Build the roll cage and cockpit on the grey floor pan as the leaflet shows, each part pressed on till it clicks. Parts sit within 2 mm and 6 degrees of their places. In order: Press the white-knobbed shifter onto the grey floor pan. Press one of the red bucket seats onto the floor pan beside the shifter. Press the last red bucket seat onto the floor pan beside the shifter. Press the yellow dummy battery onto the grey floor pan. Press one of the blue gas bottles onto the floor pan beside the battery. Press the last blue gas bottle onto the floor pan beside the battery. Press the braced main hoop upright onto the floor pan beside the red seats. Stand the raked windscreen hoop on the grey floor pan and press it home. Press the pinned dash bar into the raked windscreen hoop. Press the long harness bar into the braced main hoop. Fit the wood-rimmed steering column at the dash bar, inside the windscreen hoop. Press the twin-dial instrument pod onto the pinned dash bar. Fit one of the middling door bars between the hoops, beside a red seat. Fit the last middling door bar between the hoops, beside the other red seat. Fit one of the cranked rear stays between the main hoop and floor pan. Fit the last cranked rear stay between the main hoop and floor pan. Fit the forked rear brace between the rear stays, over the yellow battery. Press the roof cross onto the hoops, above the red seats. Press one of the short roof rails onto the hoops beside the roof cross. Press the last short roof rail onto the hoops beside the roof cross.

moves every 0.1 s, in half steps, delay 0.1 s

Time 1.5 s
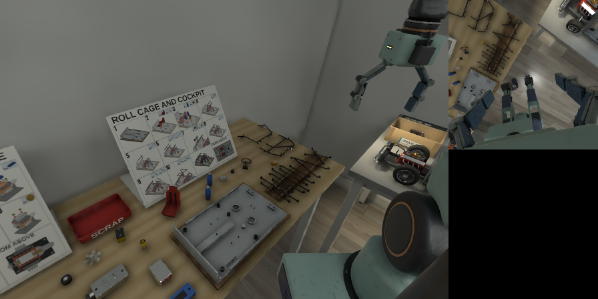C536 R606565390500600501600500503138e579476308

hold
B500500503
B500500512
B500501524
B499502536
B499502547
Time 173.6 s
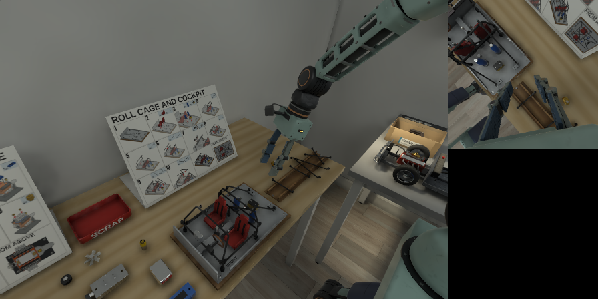C536 R546619400473596495477499597057e594489350

R553500536502534484500
R553500536502534484500
R554500538501534483500
R550500537500532484500
R551500538500532484500
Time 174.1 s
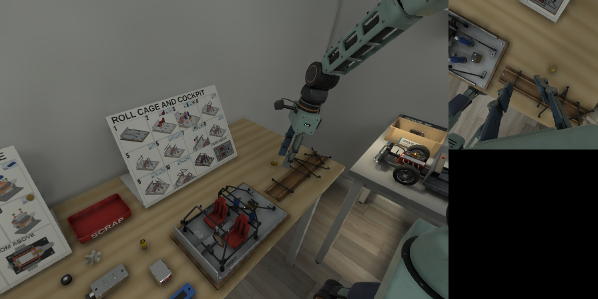C536 R560619410486599502509499600057e591489349

R554500538498534483500
R551500538497534485500
R553502539495534483500
R555506541494534485500
R553512539494532485500
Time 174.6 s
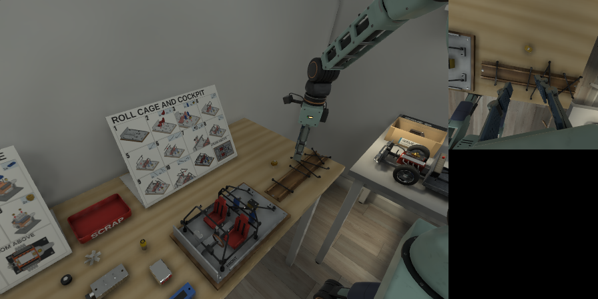C536 R575619421501600500540500592057e586494354

R553520539494534485500
R549528538493534487500
R542542533491532488500
R535556527491532488500e476560550
R519556515495524491500
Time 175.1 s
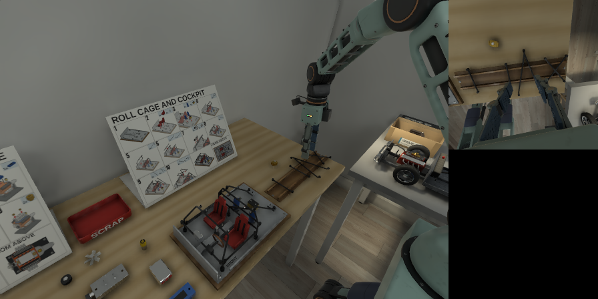C536 R587629430511599490566500575057e582507367

R505544504497514495500
R503522500500508497500
hold
R500500500
hold
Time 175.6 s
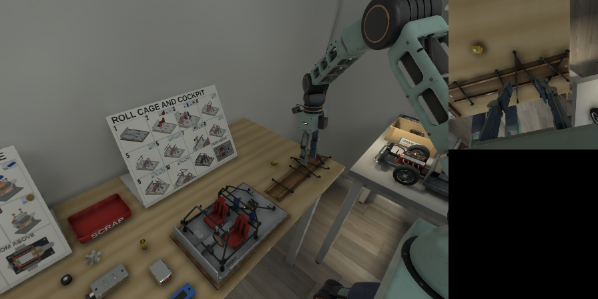C536 R588635431513598487572499570057e580512370

R500502500
R501516498500498500500
R502530497
R504534495500498500500
R502526497
R502514497
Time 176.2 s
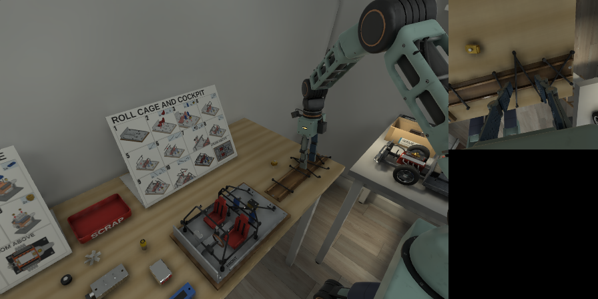C536 R589641430513598488570499571057e580514372

hold
hold
hold
R500500500500500500460
R500500500500500500460
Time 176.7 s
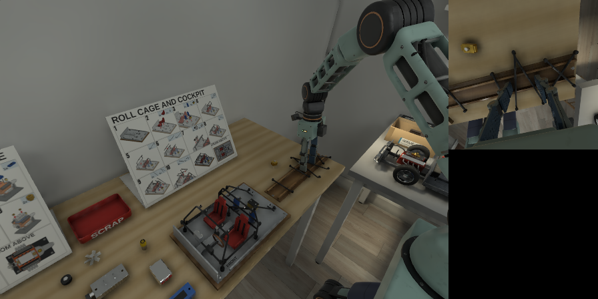C536 R589642430513598488570499571056e580515372

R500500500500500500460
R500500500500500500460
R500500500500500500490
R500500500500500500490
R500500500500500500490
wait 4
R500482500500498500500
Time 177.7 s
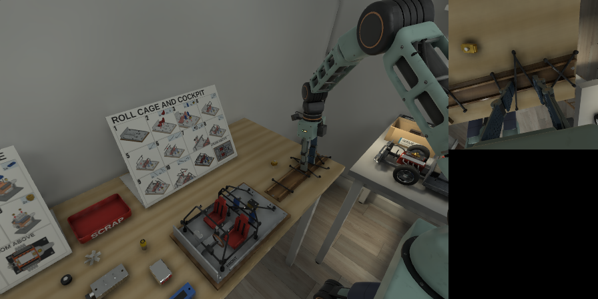C536 R589642430513598488570499571047e580515372

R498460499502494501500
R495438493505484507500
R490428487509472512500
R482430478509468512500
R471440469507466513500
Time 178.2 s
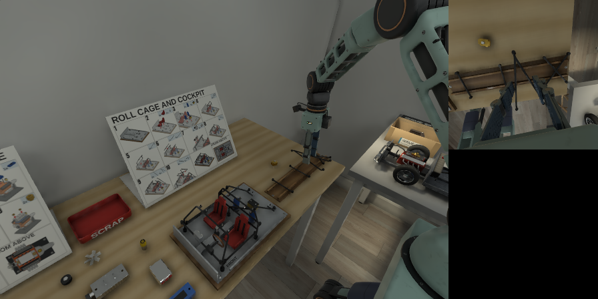C536 R587628428509599495559499581048e585501362

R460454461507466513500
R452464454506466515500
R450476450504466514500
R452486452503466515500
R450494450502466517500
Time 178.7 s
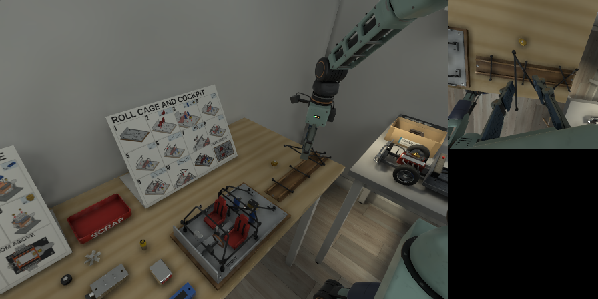C536 R575618416497600502530499595047e590489349

R449498452502466517500
R450500453502468517500
R450500453499468517500
R449500452499466517500
R450500453499466517500
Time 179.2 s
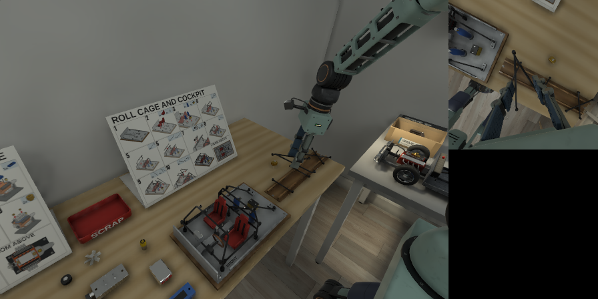C536 R562617403481598501499499600047e595486344

R449500452496466518500
R450500453495466516500
R449502455495466516500
R448502454495466516500
R446500452495466516500
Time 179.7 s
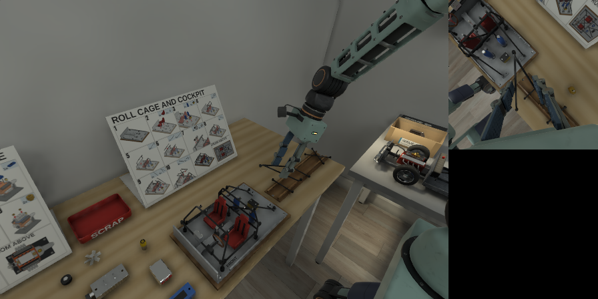C536 R548618391469594490468500595047e598487347

R446500452493466515500
R444504451490466515500e493518525
R446508452490468515500
R448520456489468514500
R457532464490470513500
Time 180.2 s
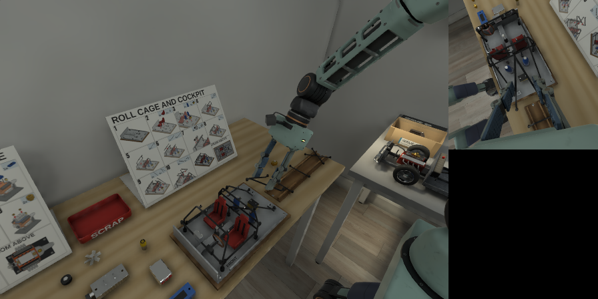C536 R534619379462589474442500582047e597490352

R473536479494480508500
R491532493498490503500
R500518500
R502508501
hold
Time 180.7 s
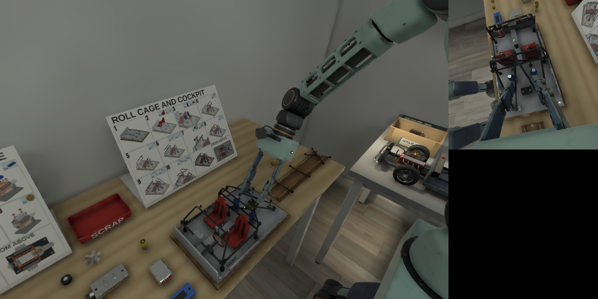C536 R528627374463585463430500571047e595499362

hold
R502504501496500505500
R502510501494500508500
R502510501
R500508500
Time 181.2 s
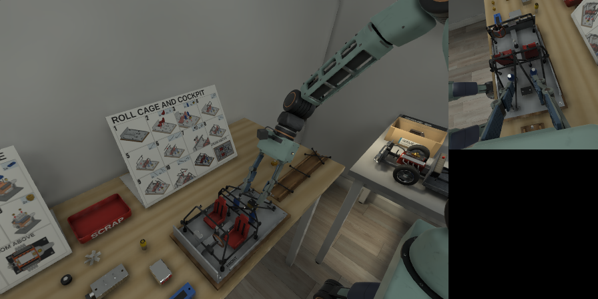C536 R529628374460583461430499571047e597501365

R500508500
R500510500
R500506500
hold
hold
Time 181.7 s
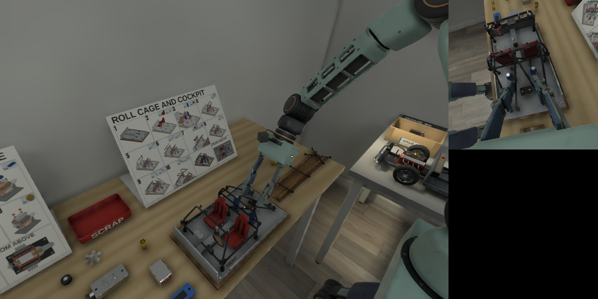C536 R528630374460583461430499571047e597502366

R500506500
R500510500
R500512500
R500514500
hold
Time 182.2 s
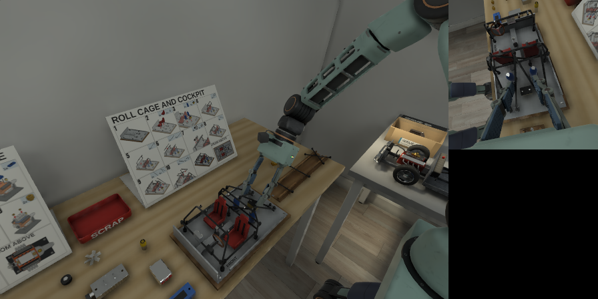C536 R529630374459583461430499571047e597502366

hold
R500506500
R500496500
R500494500
hold
hold
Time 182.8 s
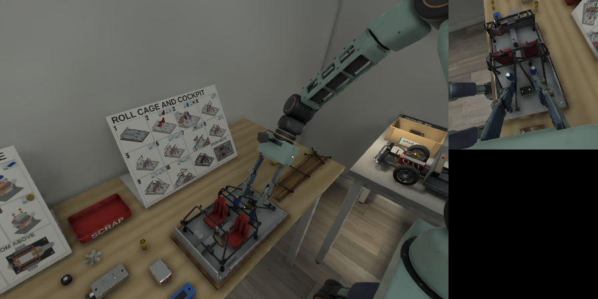C536 R529630374460583461430499571047e597502366

R500498500500498500510
R500500500500498500508
R500500500500500500500
hold
hold
R508484506500502500500
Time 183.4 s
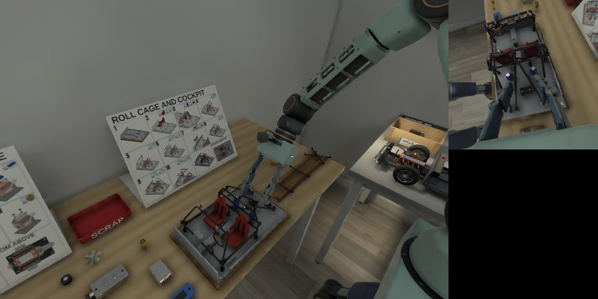C536 R528630374460583461430499571055e597502366

R516466515501506498500
R535456530504516495500
R551458542506528492478
R562472554507536491500
R567488560507536488500
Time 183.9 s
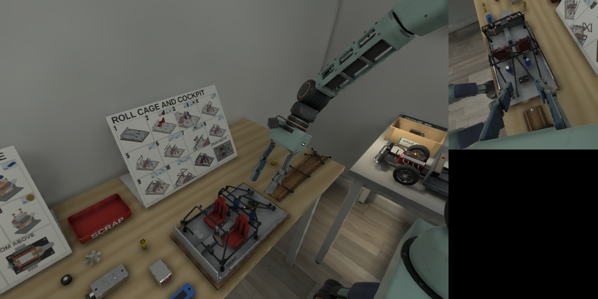C536 R539620383458586473445499583044e602493356

R567498560506536487500
R567500563506538487500
R567500560506536487500
R564500561506536487500
R563500560504536485500
